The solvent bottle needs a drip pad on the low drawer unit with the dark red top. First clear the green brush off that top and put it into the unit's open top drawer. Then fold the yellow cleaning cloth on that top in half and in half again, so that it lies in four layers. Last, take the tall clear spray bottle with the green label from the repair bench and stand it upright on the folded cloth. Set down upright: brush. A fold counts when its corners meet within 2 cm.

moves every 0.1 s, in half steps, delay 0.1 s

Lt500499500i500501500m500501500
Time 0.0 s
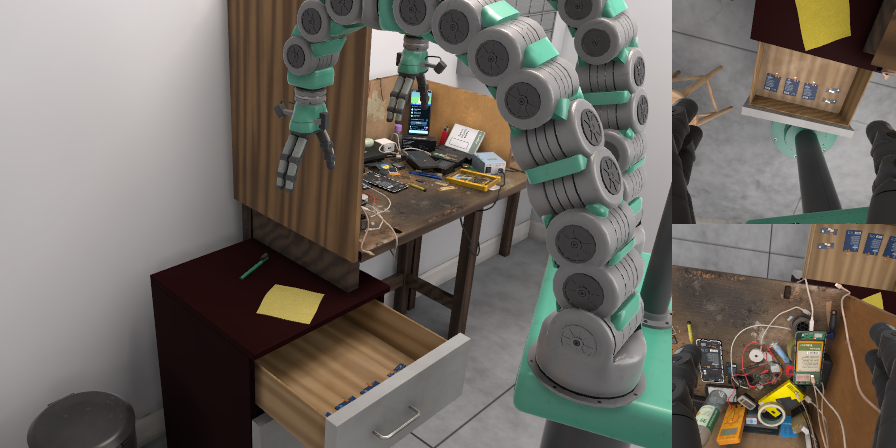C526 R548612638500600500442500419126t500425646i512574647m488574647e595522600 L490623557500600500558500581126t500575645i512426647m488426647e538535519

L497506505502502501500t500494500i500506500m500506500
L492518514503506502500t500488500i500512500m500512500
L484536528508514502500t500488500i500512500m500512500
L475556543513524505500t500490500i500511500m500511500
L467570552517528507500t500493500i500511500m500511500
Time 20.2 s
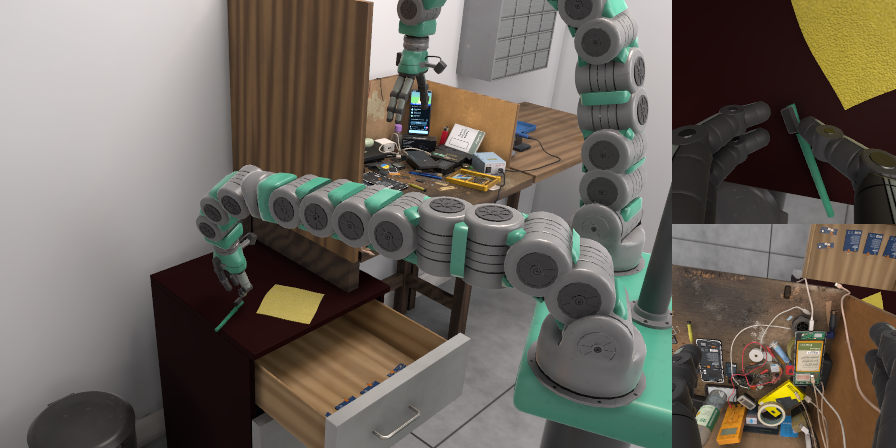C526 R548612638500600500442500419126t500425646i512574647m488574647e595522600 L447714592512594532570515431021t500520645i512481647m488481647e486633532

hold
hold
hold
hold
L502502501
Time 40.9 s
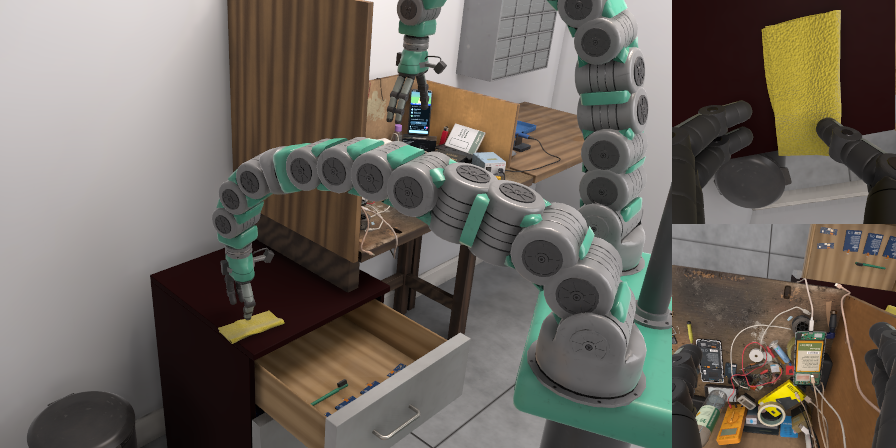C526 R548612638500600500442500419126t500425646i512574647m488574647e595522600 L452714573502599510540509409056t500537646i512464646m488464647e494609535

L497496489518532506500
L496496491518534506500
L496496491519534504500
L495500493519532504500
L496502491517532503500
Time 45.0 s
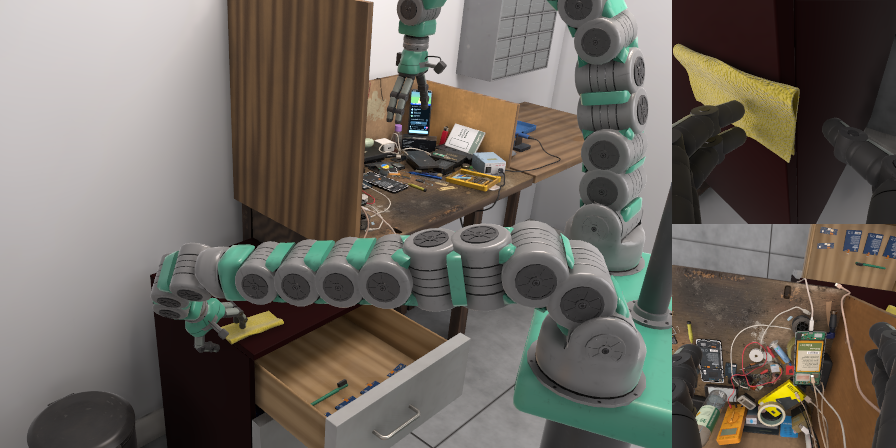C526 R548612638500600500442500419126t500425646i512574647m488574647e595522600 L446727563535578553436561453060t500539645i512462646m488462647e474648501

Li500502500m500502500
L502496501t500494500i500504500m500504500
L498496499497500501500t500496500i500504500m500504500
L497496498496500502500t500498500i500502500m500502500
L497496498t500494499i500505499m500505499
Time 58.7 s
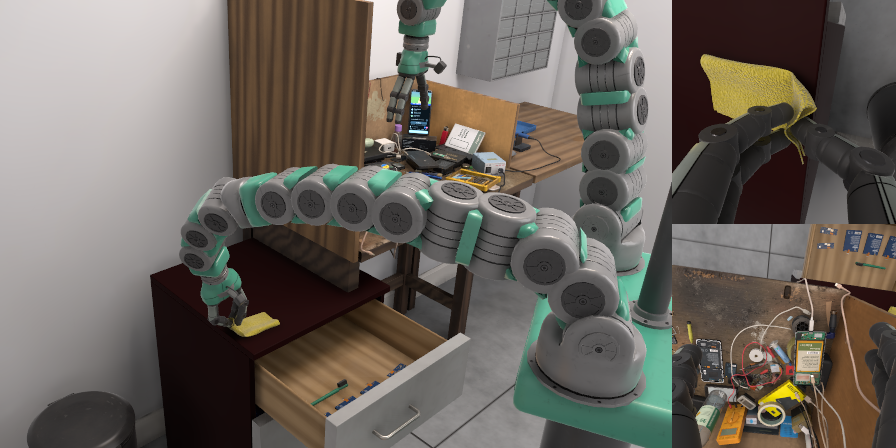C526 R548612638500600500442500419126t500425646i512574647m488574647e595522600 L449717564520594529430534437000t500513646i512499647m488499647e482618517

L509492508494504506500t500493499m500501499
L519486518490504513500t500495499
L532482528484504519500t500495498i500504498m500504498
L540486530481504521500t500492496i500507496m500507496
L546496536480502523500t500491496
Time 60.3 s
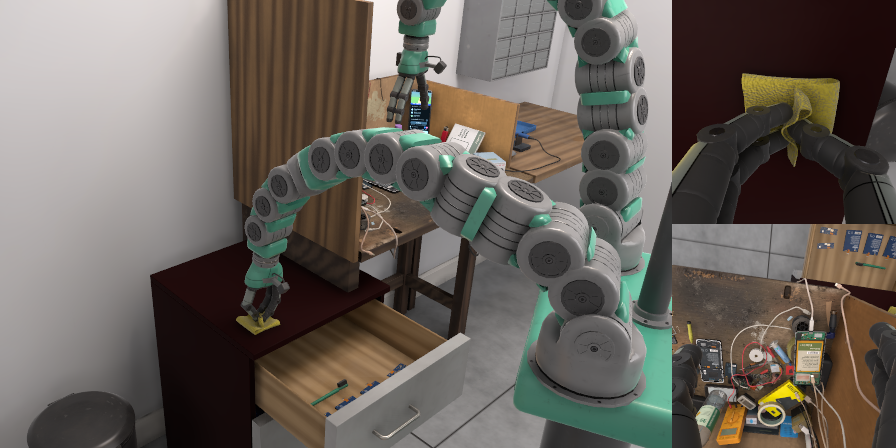C526 R548612638500600500442500419126t500425646i512574647m488574647e595522600 L463721575491599504423495436000t500511646i512499647m488498647e505609543

L507500504
L512500507
L513500510
L511500509t500494497i500503498m500503498
L508500507t500496499i500498499m500498499
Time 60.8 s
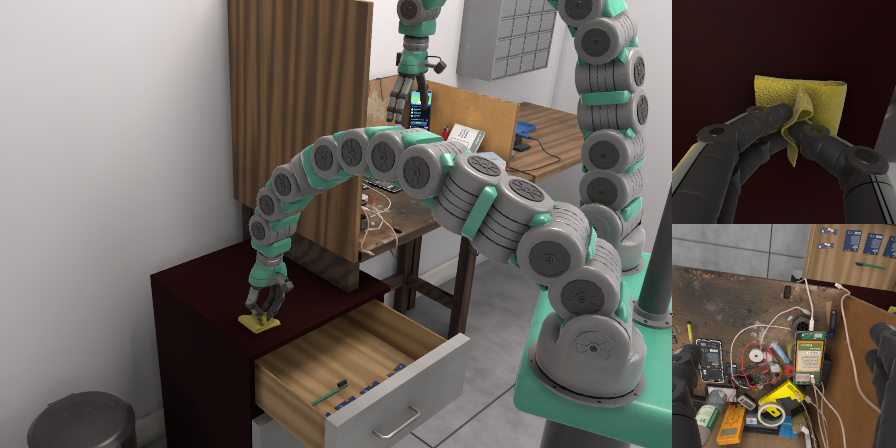C526 R548612638500600500442500419126t500425646i512574647m488574647e595522600 L465721577491599504423495436000t500511646i512499647m488498647e506608544

L509500505t500503499i500489499m500489499
L506500506t500498500i500494500m500494500
L506500506t500505500i500489500m500489500
L506498506t500502500i500496500m500496500
L506492506t500508500i500492500m500492500
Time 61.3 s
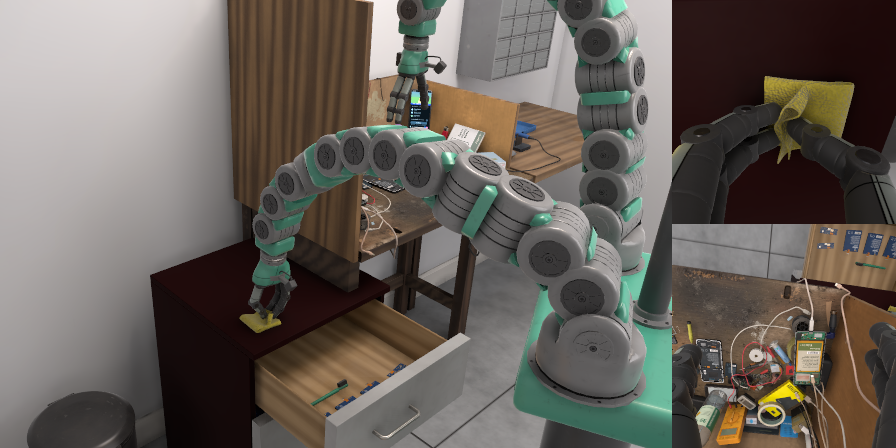C526 R548612638500600500442500419126t500425646i512574647m488574647e595522600 L467721579491599504423495436008t500513646i512488646m488488647e508608546

L506482506t500508500i500492500m500492500
L508466507t500507500
L508456507
L506458506
L504470505
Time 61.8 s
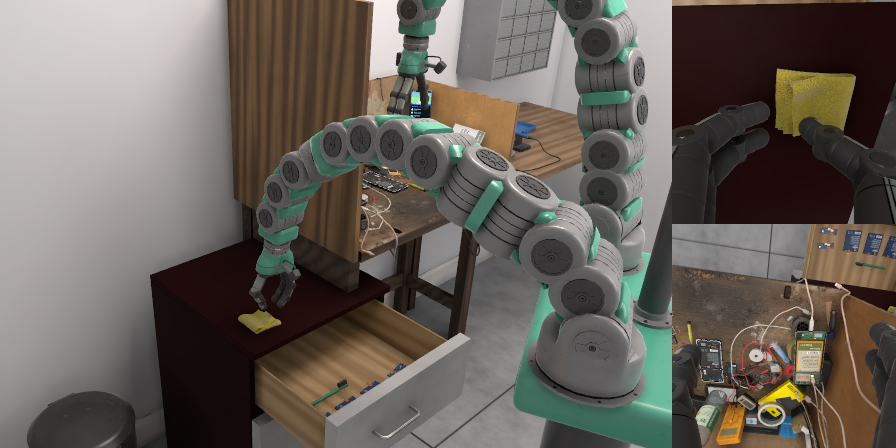C526 R548612638500600500442500419126t500425646i512574647m488574647e595522600 L469714580490599504423495436023t500521646i512481646m488480647e510602546

L502484504498500499500
hold
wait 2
L500500500
L498500499
L491504495496500502500
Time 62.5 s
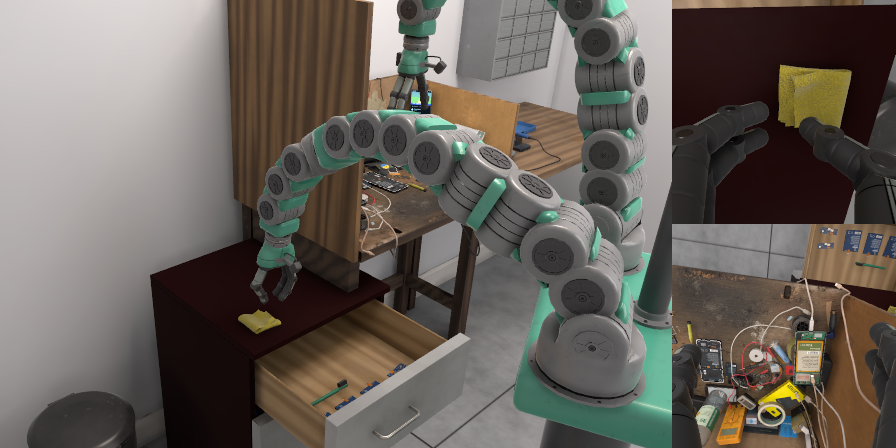C526 R548612638500600500442500419126t500425646i512574647m488574647e595522600 L469711580491600503423495436023t500521646i512480646m488480647e512599547

L483510490493500505500
L477514484490500506500
L471516478490498506500
L468518476487498506500
L467516478487500506500
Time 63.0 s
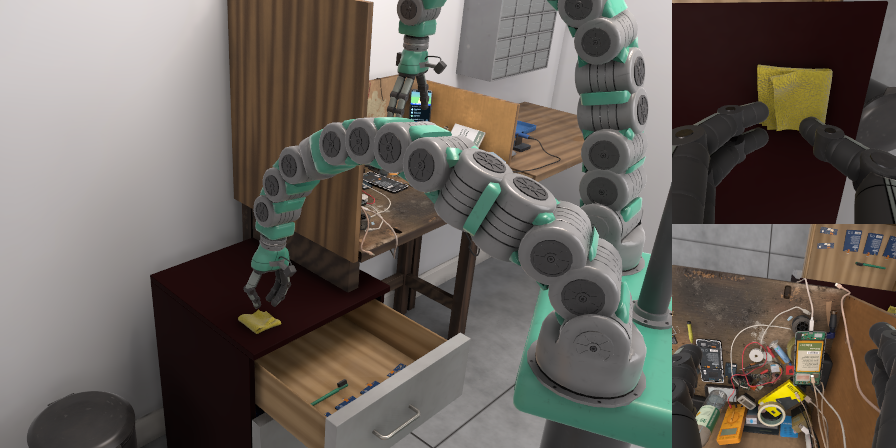C526 R548612638500600500442500419126t500425646i512574647m488574647e595522600 L464714576487599496424487436023t500521646i512480646m488480647e509605547

L465516480489500507500
L469518477487498506500
L476518481490498506500
L483516490493500505500
L490516494
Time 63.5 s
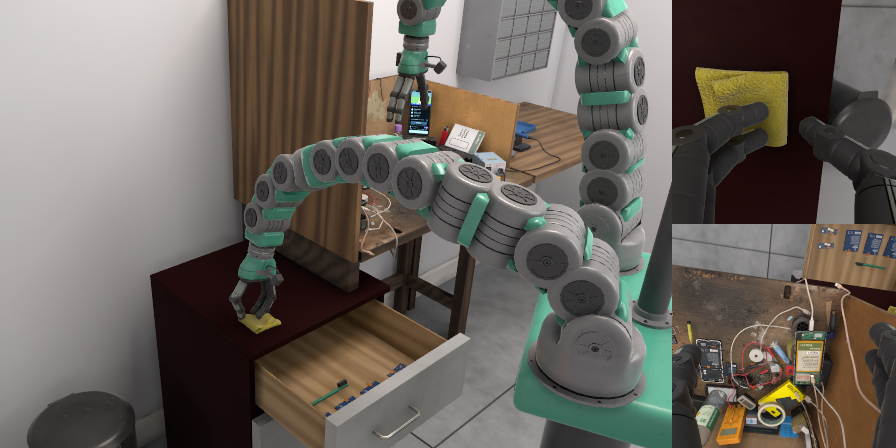C526 R548612638500600500442500419126t500425646i512574647m488574647e595522600 L456718571482597486425477438023t500521646i512480646m488480647e506613547

L498516499
L503512499
L508508502
L511504504
L514500508
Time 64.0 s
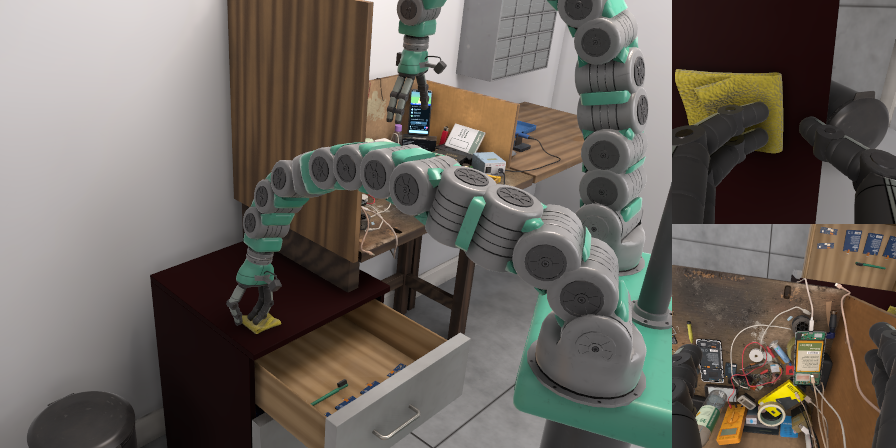C526 R548612638500600500442500419126t500425646i512574647m488574647e595522600 L456721571481597485425476438023t500521646i512480646m488480647e506615548

L516500509
L516500509
L516500509
L514498508
L512496507
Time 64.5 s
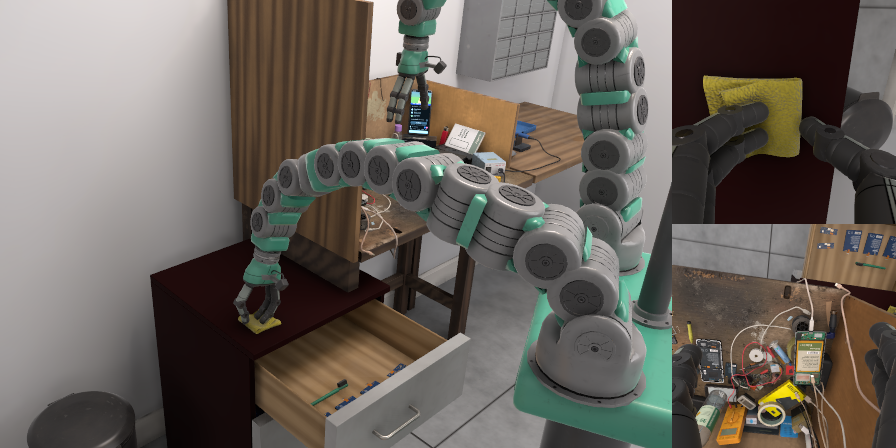C526 R548612638500600500442500419126t500425646i512574647m488574647e595522600 L460721573481597485425476438023t500521646i512480646m488480647e509614550

L507490504
L503478502
L502466501
L500458500
L500458500
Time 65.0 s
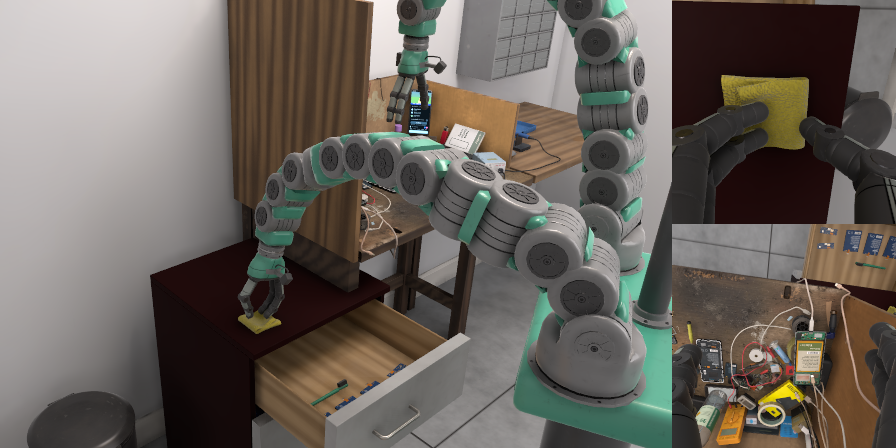C526 R548612638500600500442500419126t500425646i512574647m488574647e595522600 L461717574481597485425476438023t500521646i512480646m488480647e510610550

L500464500
L500472500
L500484500
hold
hold
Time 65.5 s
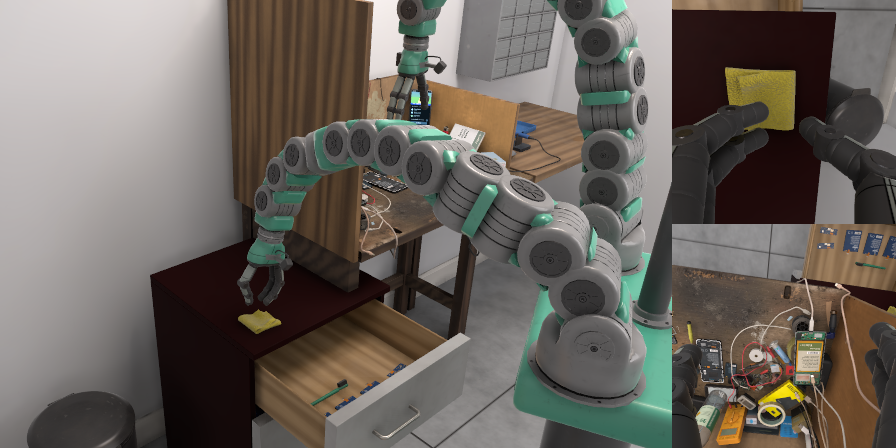C526 R548612638500600500442500419126t500425646i512574647m488574647e595522600 L461709574481597485425476438023t500521646i512480646m488480647e512603550

hold
L488512493
L475526483
L465538477
L463544476
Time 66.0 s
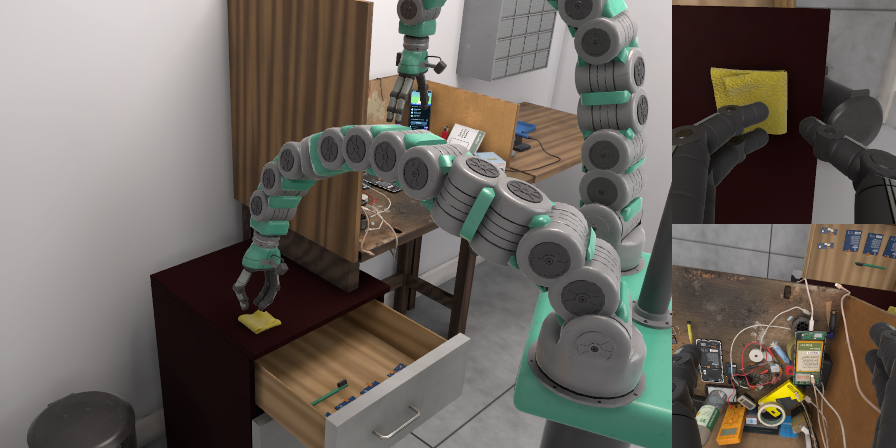C526 R548612638500600500442500419126t500425646i512574647m488574647e595522600 L457713571481597484425476438023t500521646i512480646m488480647e508608548

L470540480
L480530486
L491522495
L497518498
L502512501
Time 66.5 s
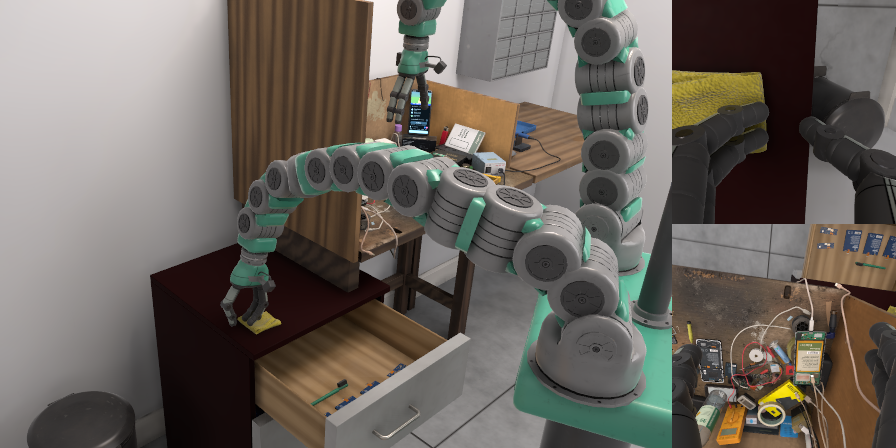C526 R548612638500600500442500419126t500425646i512574647m488574647e595522600 L452721568481597484425476438023t500521646i512480646m488480647e503615545

L506506501
L510502503
L512500507
L512500507
L512500507
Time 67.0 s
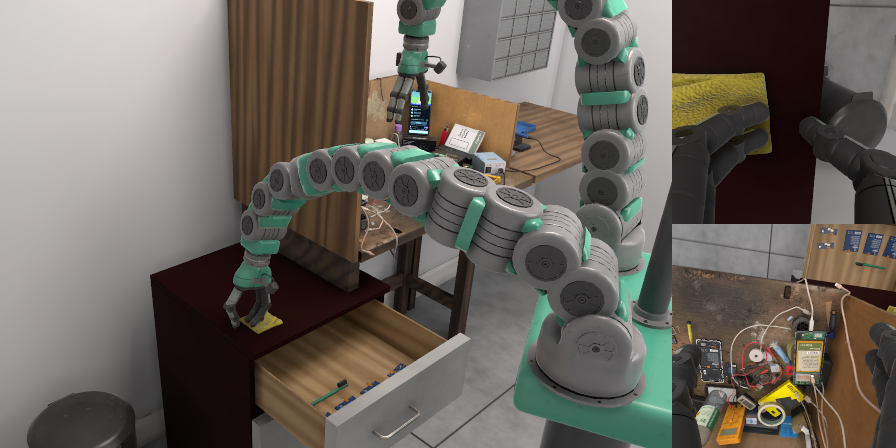C526 R548612638500600500442500419126t500425646i512574647m488574647e595522600 L454722569481597485425476438023t500521646i512480646m488480647e504615546

L510500506
L509498505
L503490502
L502480504
L514474513
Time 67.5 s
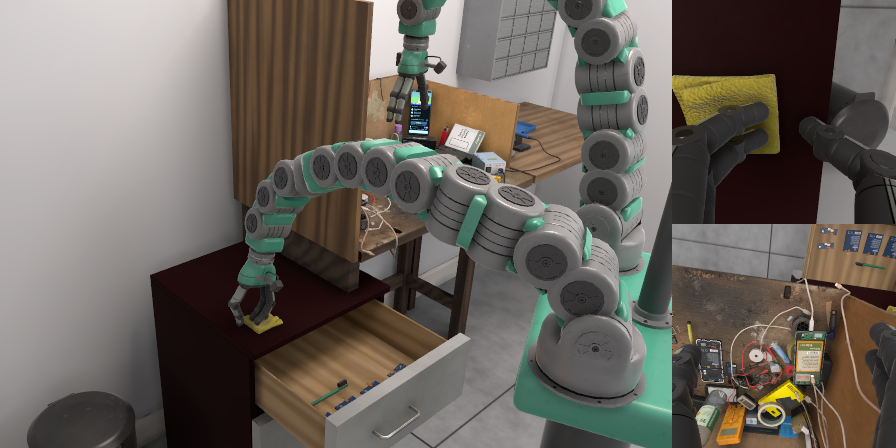C526 R548612638500600500442500419126t500425646i512574647m488574647e595522600 L456720570481597485425476438023t500521646i512480646m488480647e506614547

L530474524
L543476534
L549478538
L546482536
L536488526
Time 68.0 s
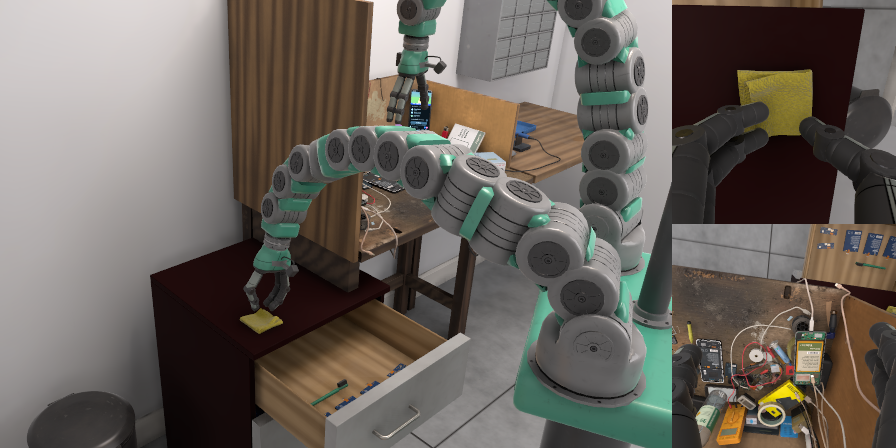C526 R548612638500600500442500419126t500425646i512574647m488574647e595522600 L466714578481597485425475438023t500521646i512480646m488480647e513608552

L520496514
L509500505
L502500501
hold
L497500498
L483504490
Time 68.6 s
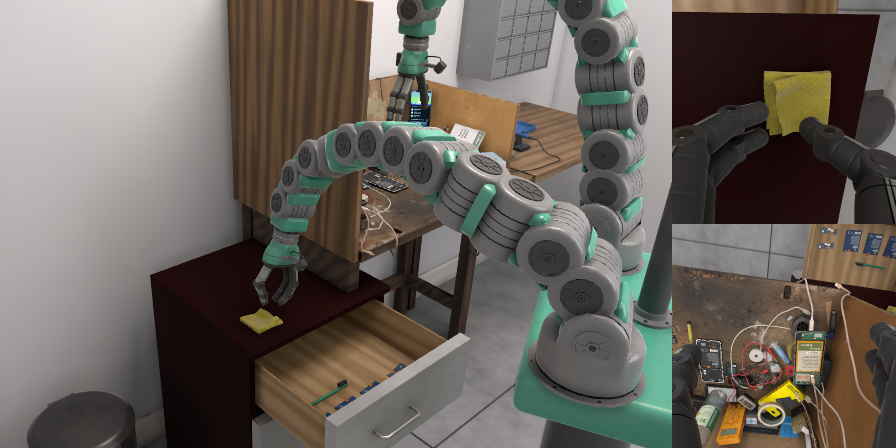C526 R548612638500600500442500419126t500425646i512574647m488574647e595522600 L469713580481597485425476438023t500521646i512480646m488480647e517606555

L464510481
L447516471
L435518464
L432516465
L442516468
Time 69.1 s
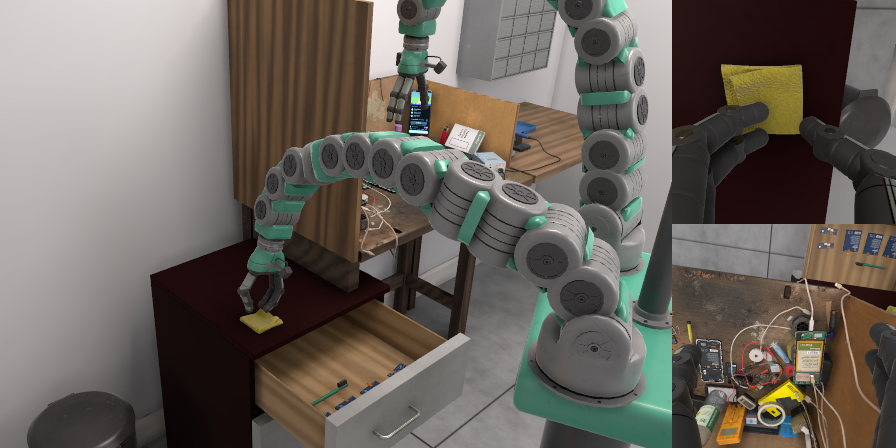C526 R548612638500600500442500419126t500425646i512574647m488574647e595522600 L457716574482597485425476438023t500521646i512480646m488480647e506612548

L465520480
L484520491
L497516498
L500514500
L503508502
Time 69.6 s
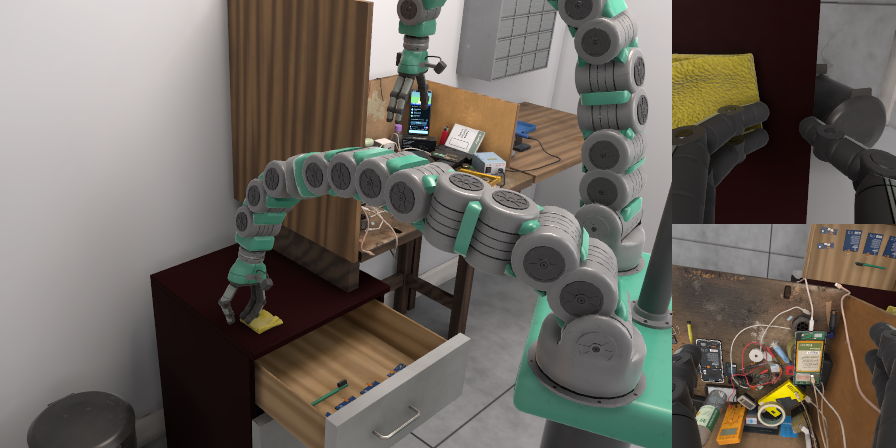C526 R548612638500600500442500419126t500425646i512574647m488574647e595522600 L451721570481597485425476438023t500521646i512480646m488480646e502618546

L508504507
L509500508
L511500509
L512498512
L514498513
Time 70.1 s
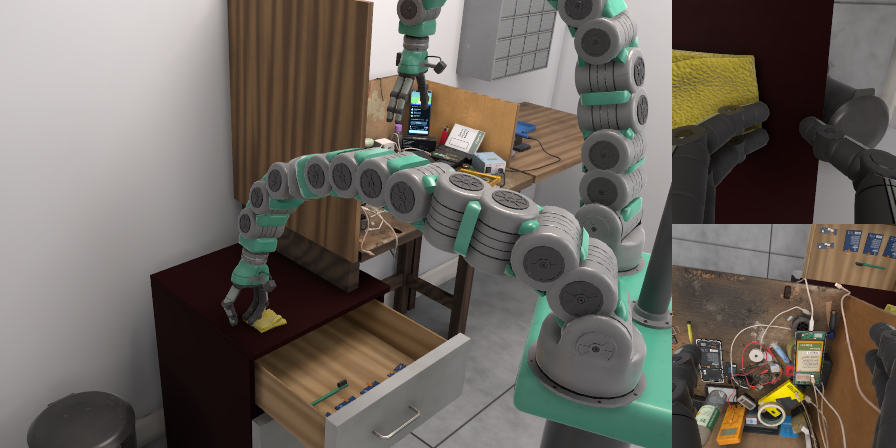C526 R548612638500600500442500419126t500425646i512574647m488574647e595522600 L453722572481597485425476438023t500521646i512480646m488480646e504618547

L515500514
L514500515
L516500516
L516500516
L516500516
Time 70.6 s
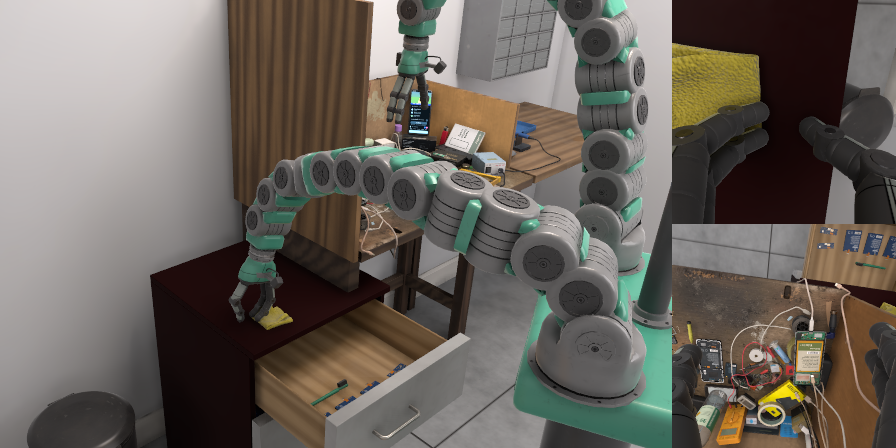C526 R548612638500600500442500419126t500425646i512574647m488574647e595522600 L457722576481597485425476438023t500521646i512480646m488480646e507617550

L516500516
L516500516
L514500515
L510502511
L506504506
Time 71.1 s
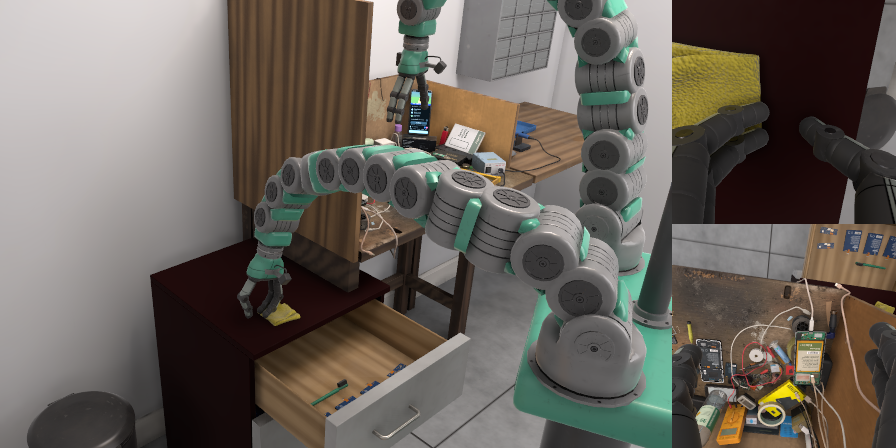C526 R548612638500600500442500419126t500425646i512574647m488574647e595522600 L461722580481597485425476438023t500521646i512480646m488480646e509618553

hold
L502498501
L502488501
L503478502
L518470501
